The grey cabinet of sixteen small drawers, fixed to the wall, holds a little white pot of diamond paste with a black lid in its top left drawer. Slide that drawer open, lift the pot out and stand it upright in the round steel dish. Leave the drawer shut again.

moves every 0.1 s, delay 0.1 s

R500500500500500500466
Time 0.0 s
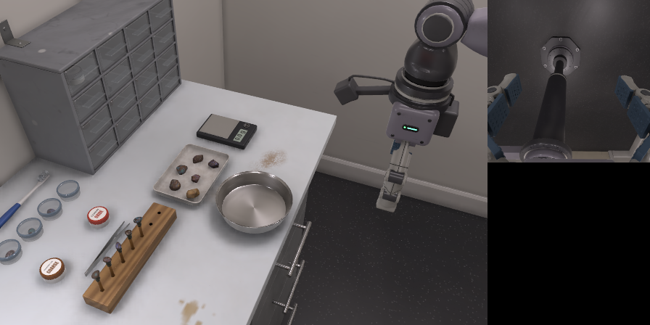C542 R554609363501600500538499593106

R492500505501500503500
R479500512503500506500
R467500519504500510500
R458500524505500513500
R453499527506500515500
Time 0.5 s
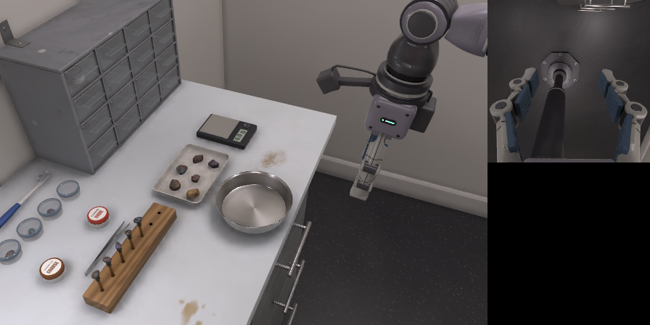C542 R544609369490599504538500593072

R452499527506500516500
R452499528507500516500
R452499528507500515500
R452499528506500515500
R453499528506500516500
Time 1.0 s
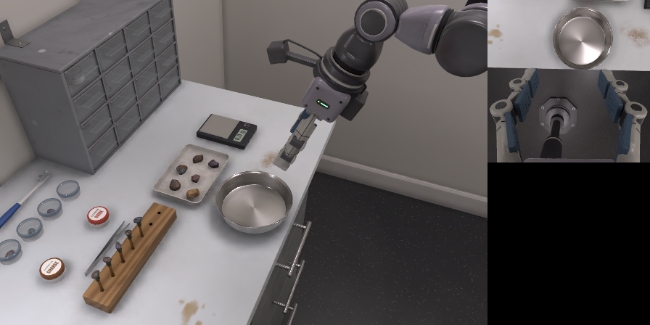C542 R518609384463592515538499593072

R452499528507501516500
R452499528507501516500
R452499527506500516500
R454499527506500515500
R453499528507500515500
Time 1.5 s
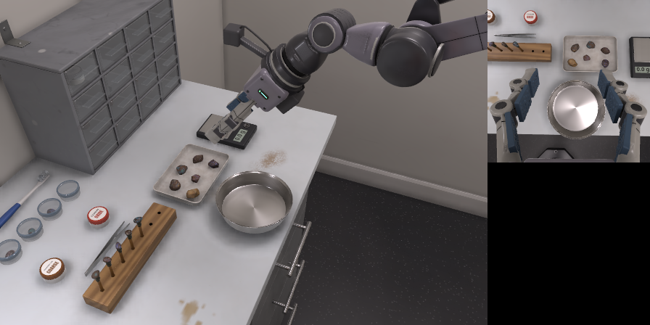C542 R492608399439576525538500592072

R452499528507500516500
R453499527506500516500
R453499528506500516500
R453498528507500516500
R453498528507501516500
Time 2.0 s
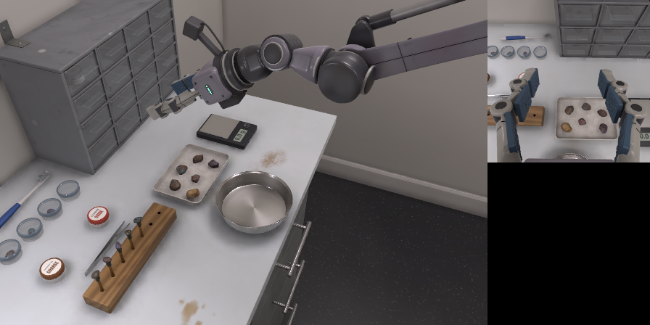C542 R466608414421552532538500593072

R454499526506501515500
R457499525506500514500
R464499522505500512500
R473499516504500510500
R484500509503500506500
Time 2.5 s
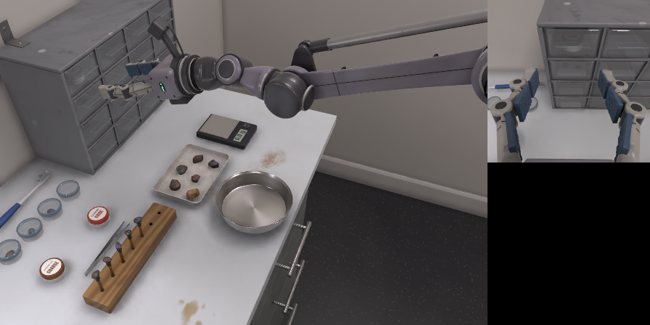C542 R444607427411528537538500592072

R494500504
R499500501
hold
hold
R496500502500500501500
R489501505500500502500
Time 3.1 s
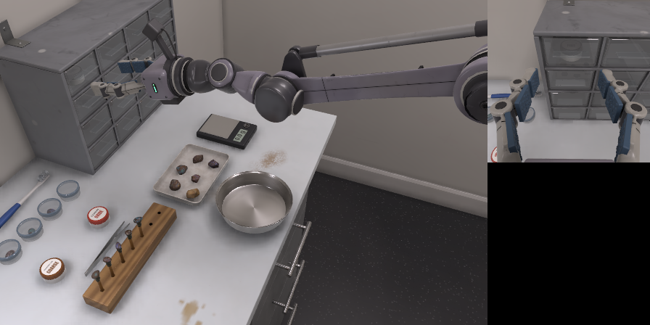C542 R441607428410524537538500592072

R485501507501500502500
R483501507501500502500
R483502508501500503500
R484502507501500503500
R488501506501500502500
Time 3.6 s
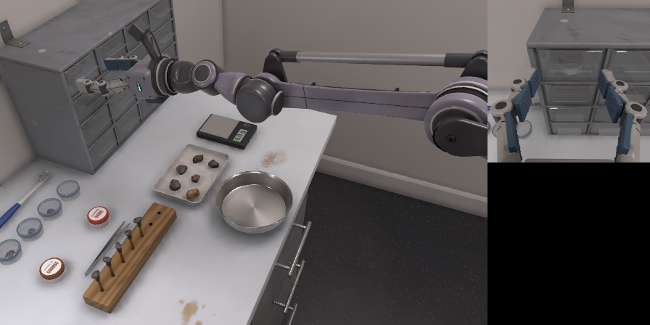C542 R432608432409520537538500592072

R491501504501500502500
hold
R498500500
hold
hold
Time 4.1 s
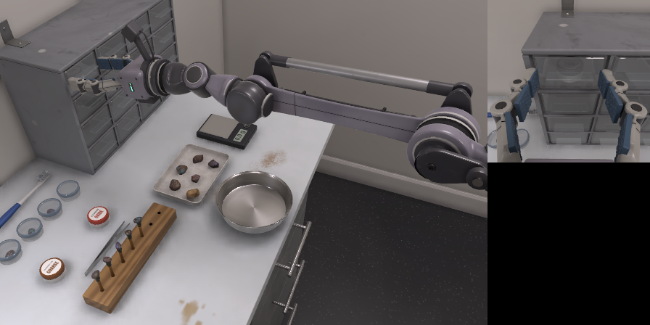C542 R429608434409517537538500592072

hold
hold
R500500500500500500475
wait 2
R499500499
hold
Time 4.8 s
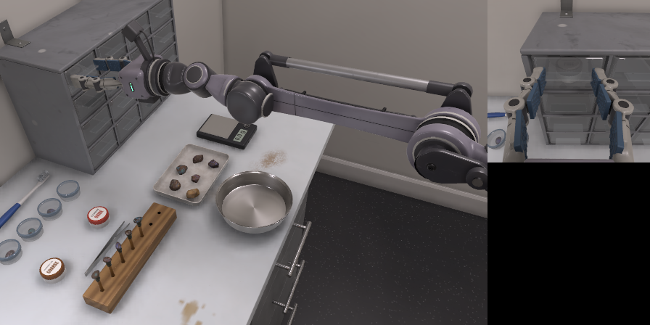C542 R429608434409517538538500592055

hold
R508500496
R519500491
R526500489
R528500488
R528500488
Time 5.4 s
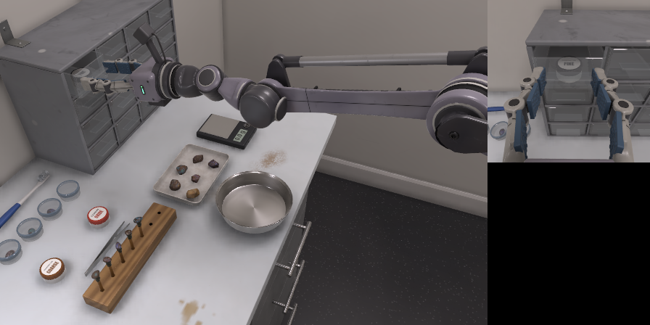C542 R436608431409517538538500592055

R528500488
R527500489
R526500489
R524499490
R520499492
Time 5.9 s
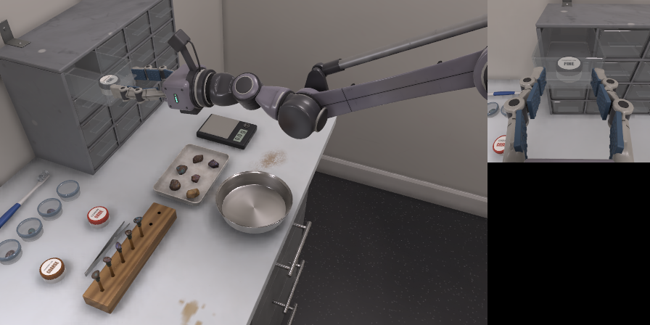C542 R451608425409517538538500592055

R515499494
R511499496
R506499498
hold
hold
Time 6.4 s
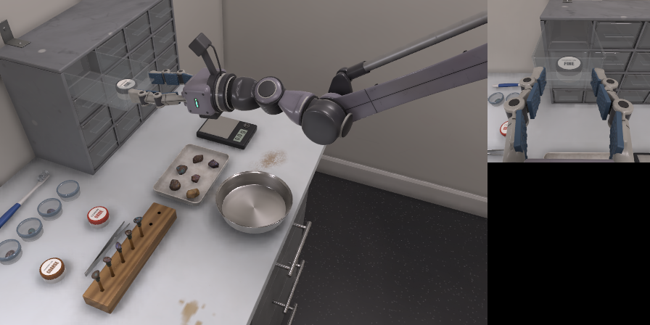C542 R458608422409518538538500592055

R500500500500500500510
R500500500500500500509
R500500500
hold
R500497500499500499500
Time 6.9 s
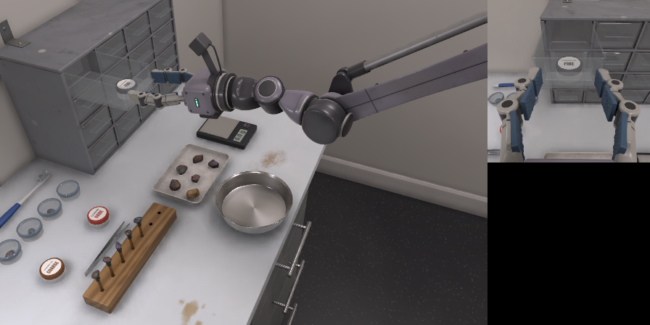C542 R458608422409518537538500593064

R501493500498500496500
R501490499497500492500
R501487499496500490500
R499485500496500489500
R497485501495500488500
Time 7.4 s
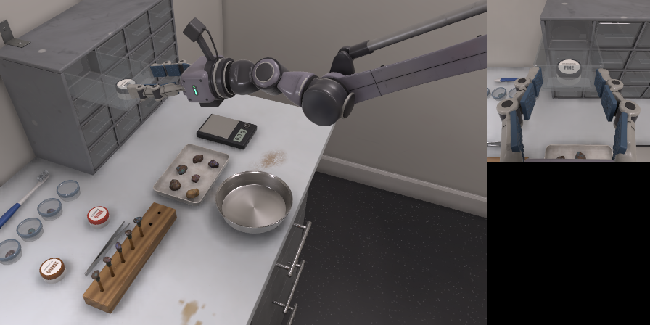C542 R459604422411528537538500592064

R495486501494500487500
R494488501494499487500
R492490502495499487500
R490493503495500486500
R489496504495500487500
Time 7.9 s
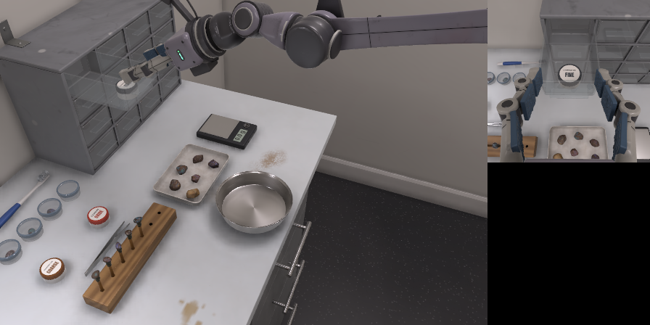C542 R456597423421552532538500593064

R489500504495500489500
R489502505496500490500
R490503504497500492500
R494503502498500495500
R498502500499500498500
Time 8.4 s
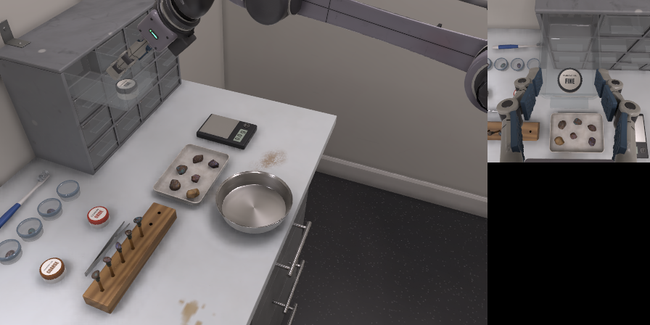C542 R451596425434570527538500593064

hold
hold
hold
R499501501500500500478
R498503502501500499500
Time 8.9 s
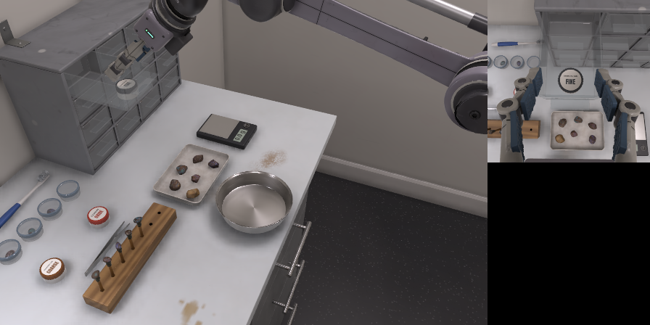C542 R450597425436572526538500592064

R497506502
R497508502
R498508502
R498508502
R498507501
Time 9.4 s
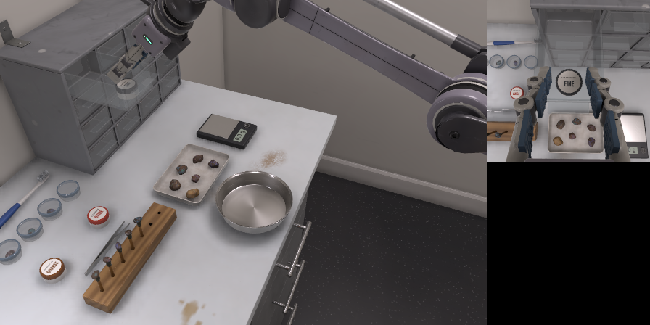C542 R449600426436572527538499592042

R499505500
hold
R500501500
hold
hold
R499503500
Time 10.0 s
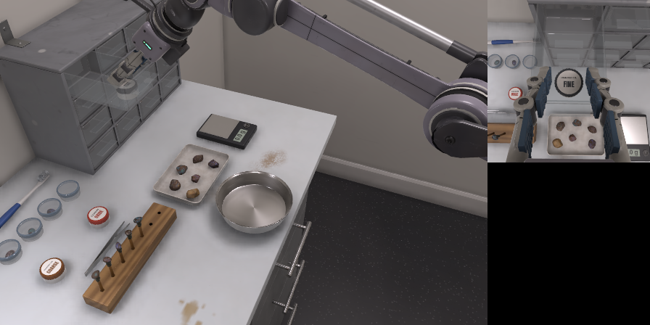C542 R448602426436572527538499592042

R498505501
R498506501
R499506501
R499506500
R499504500
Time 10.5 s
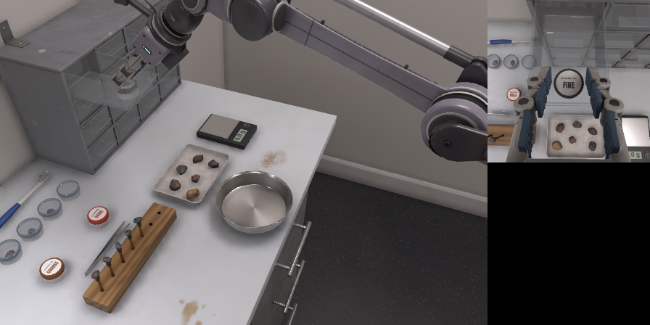C542 R448605427436572527538499592042

R499504500
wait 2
R500502500
R499501500500500500500
R498502501500500501500
R498503501
R499503500
R500503500
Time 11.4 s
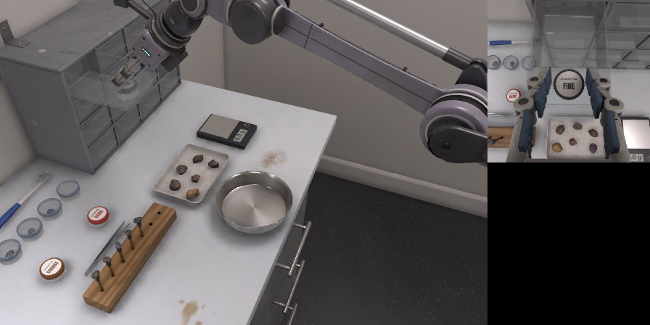C542 R447605427436571527538499592042

hold
hold
R500502500500500500493
hold
R500502500500500500497
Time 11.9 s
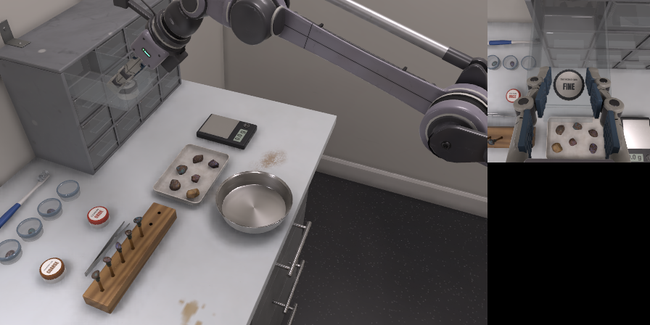C542 R447606427436571527538499592040

hold
hold
hold
hold
hold
R500500500500500501500
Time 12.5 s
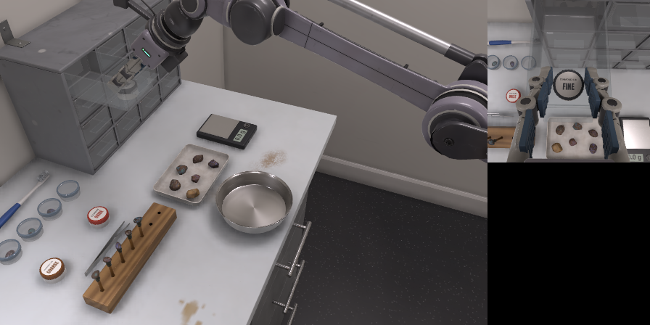C542 R447606427436571527538499592039

R500497500
R500493500500500501500
R500488500501500502500
R500484500501500503500
R501480500501500503500
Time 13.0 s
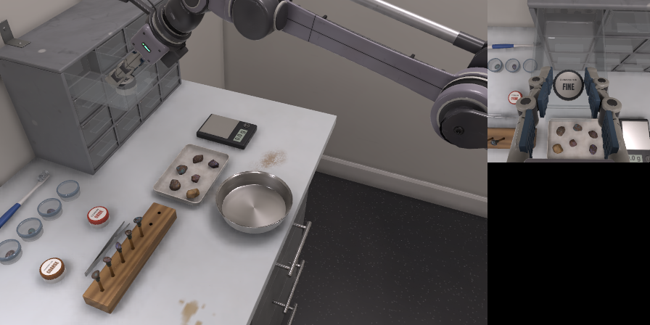C542 R447602427434570528538499592039

R501479500501500503500
R500480500502500503500
R500483500
R500488500501500502500
R500494500
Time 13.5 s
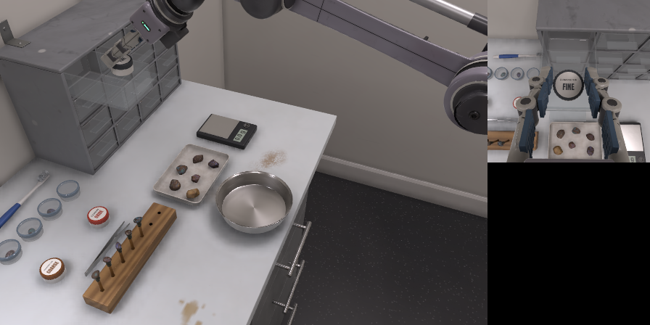C542 R448592426431566529538499592039

hold
hold
R507498497
R516497494
R526497490499500499500
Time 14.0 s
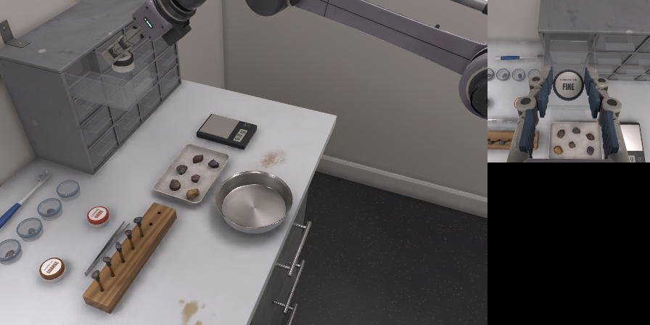C542 R450591426430565530538499592039

R533497486499500498500
R539500482499500498500
R543503480499500498500
R544507479499500498500
R543512479499500497500
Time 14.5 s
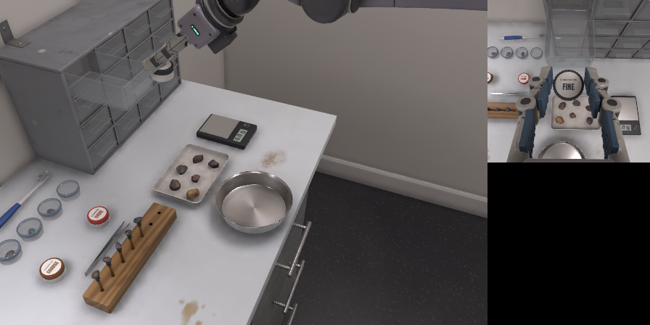C542 R469591417432567529538499592039

R542517479
R540522480499500498500
R537527481499500497500
R534531482499499497500
R530535484499499498500
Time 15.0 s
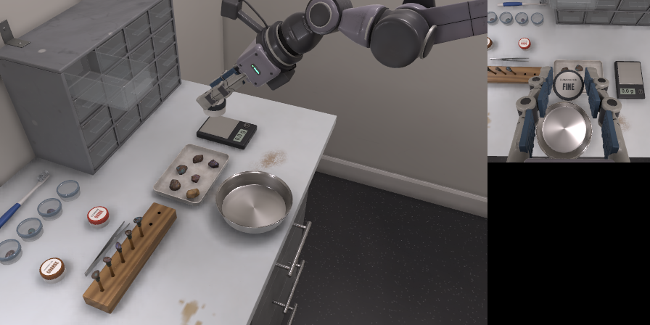C542 R491603406434570528538499592039

R527539486499500498500
R524543488
R521545489
R516546491
R512547492
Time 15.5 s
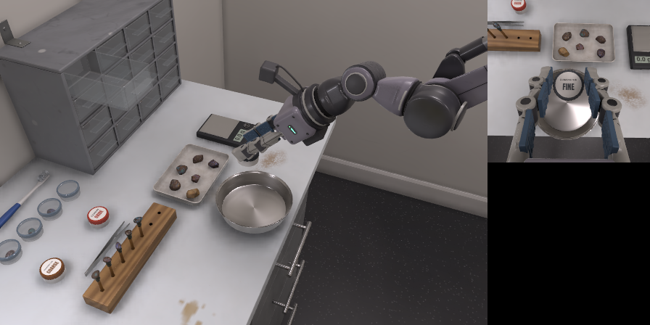C542 R504625399435571527538499593039

R509546495
R506542496
R503535498
R501529498
R501522499
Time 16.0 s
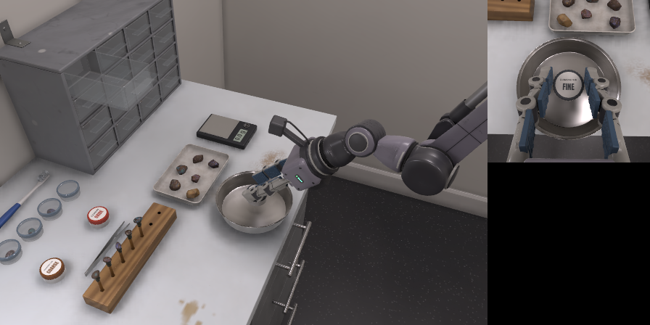C542 R508647397435571527538499593039

R500515500
R500507500
R500502500
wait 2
R500504500
R500507500
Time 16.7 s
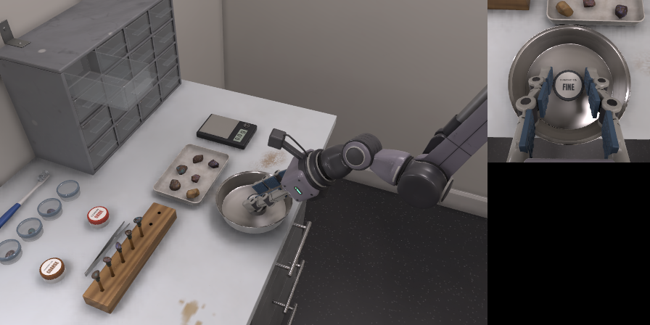C542 R508653397435571527538499593039

R501508500
R501508500
R502508499
R502508499
R502508499
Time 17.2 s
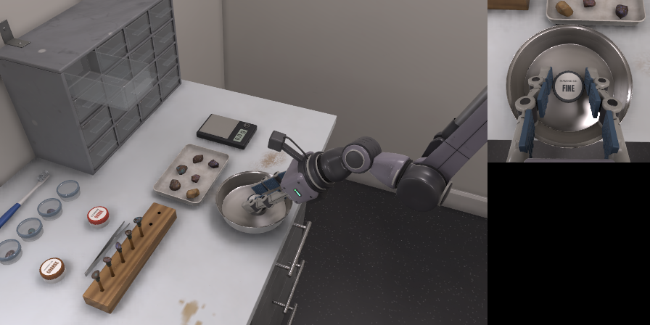C542 R508654397434570528538499593039

R500506500499500499506
hold
hold
hold
hold
R500501500500500499516
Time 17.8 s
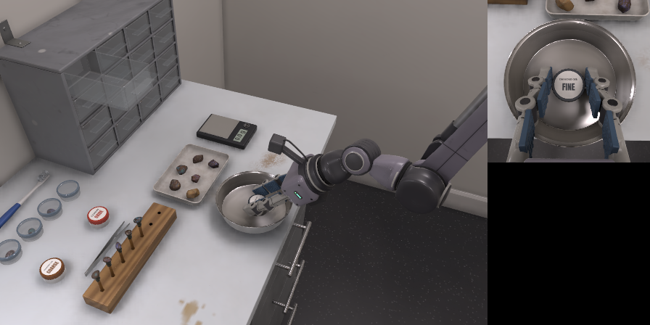C542 R508655397435571527538499593039

hold
R500501501500500500500
hold
R500494500
R500485500
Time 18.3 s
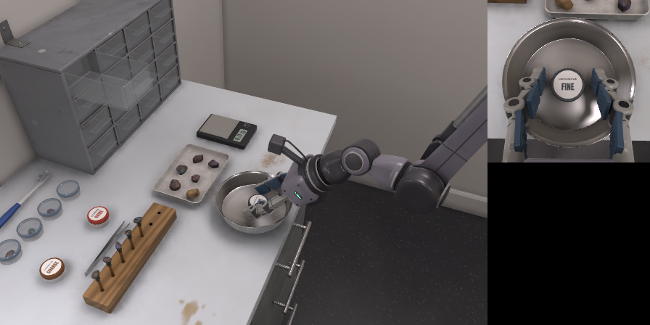C542 R508656397435571527538499593056

R499473501501500501500
R497461502502500503500
R494454504502500507500
R490452507503500510500
R485453511505500511500
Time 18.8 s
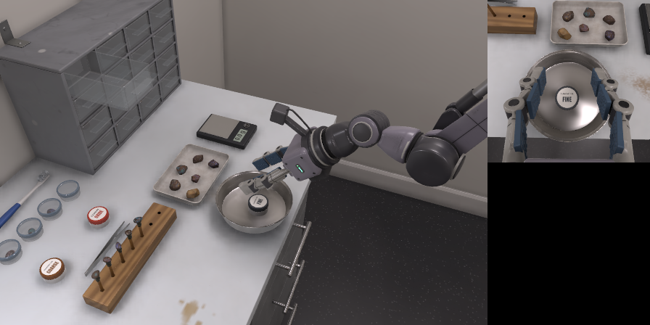C542 R506637398431566529538499593056

R479455514506500512500
R474458516505500513500
R469463519505500513500
R464469521505500512500
R459474522505500512500
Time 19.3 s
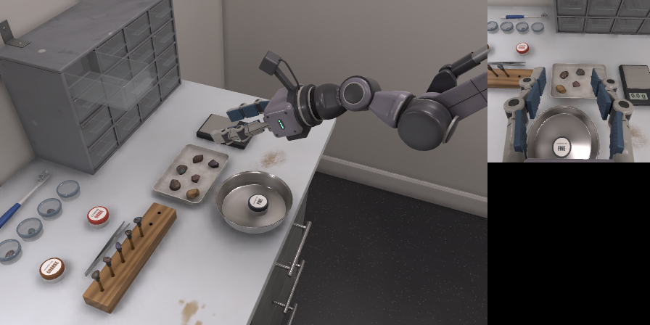C542 R493615406419548534538499593056

R458481521505500512500
R457488520505500512500
R462494518504500511500
R470499514503500508500
R481501509502500505500
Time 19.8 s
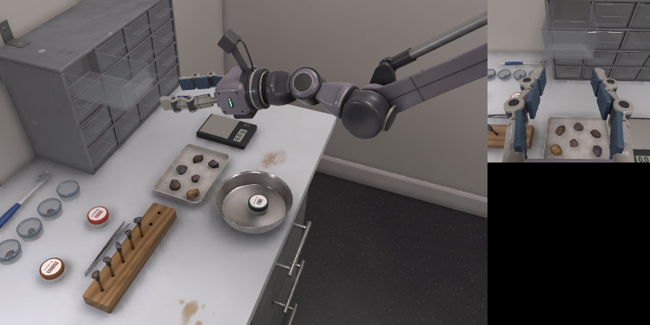C542 R471607416411528536538500593056

R491501503
R498500500
hold
hold
R495500502501500500464
R489500505
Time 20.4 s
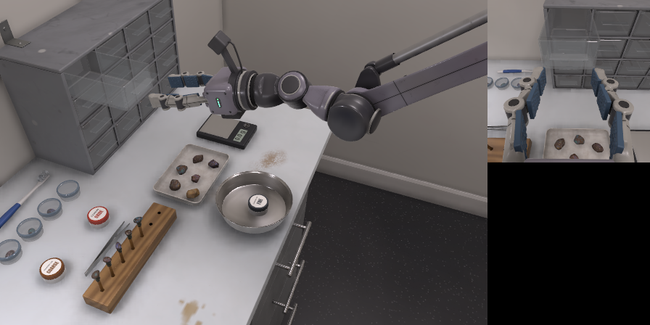C542 R468608418410525536537499593056

R482500507
R479500509
R475501510
R472501512
R469500512
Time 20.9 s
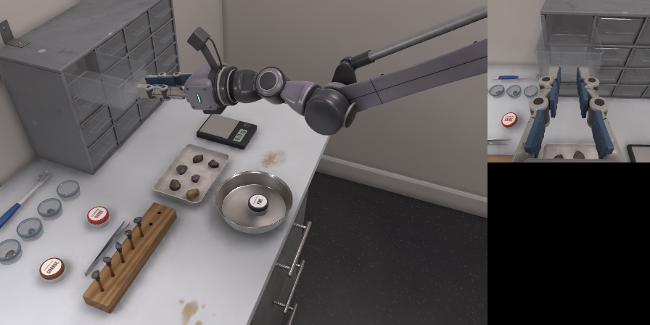C542 R458608422410524537537499593020

R469500513
R469500512
R471500512
R474500511
R477500510
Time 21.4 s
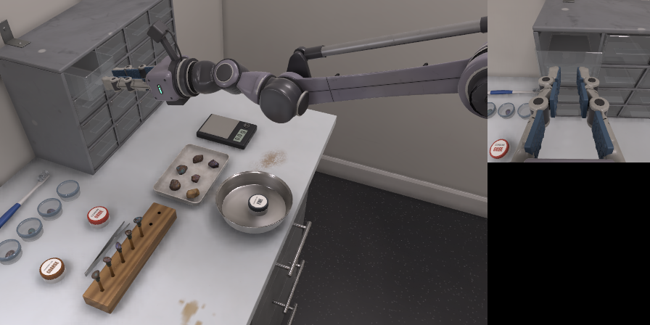C542 R441608429410525537537499593020

R482500508
R486501506
R490501504
R493500502
hold
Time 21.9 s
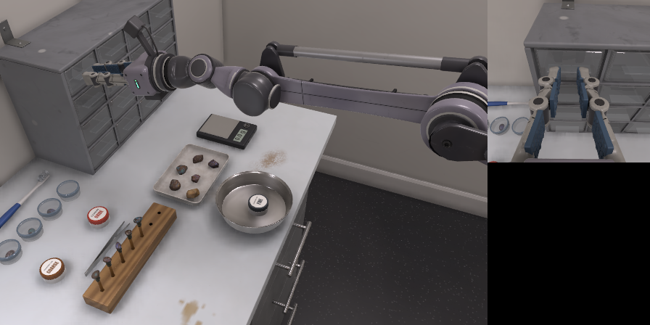C542 R432608433410525537537499593020

hold
R508497496499500499540
R523494490498500497540
R537494485498500495540
R543492482497500493540
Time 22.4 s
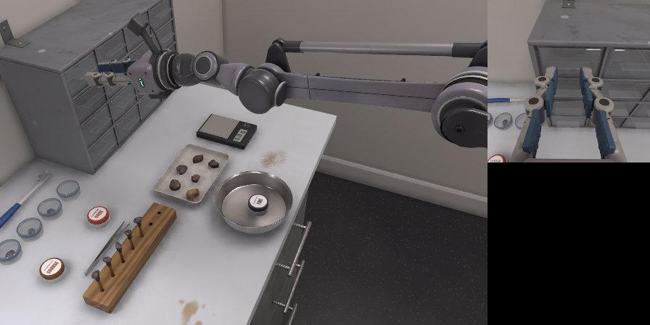C542 R437607431411527536537499593037

R545491482497500493540
R543492482497500493531
R536493484498500494500
R527495488498500496500
R515497494
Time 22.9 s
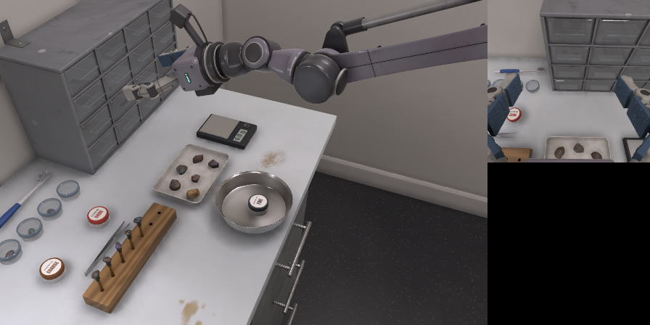C542 R459603421415539535538499593105

R505499498500500499500
R501500500500500499500
hold
hold
hold
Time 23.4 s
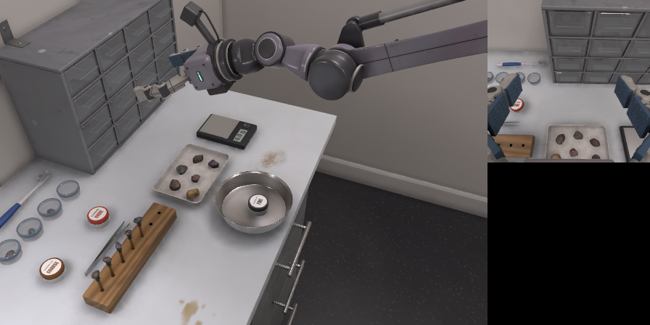C542 R462602420416541535538499593105

hold
hold
hold
hold
hold
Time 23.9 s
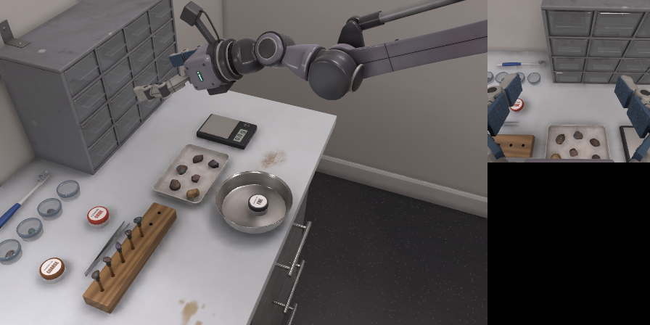C542 R463602420416541535538499593105

hold
hold
hold
hold
hold
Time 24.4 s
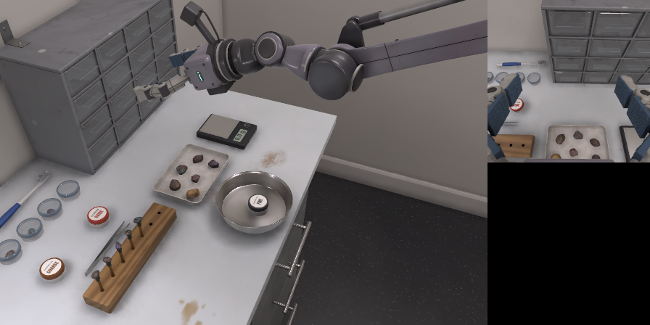C542 R463602420416541535538499593105

done
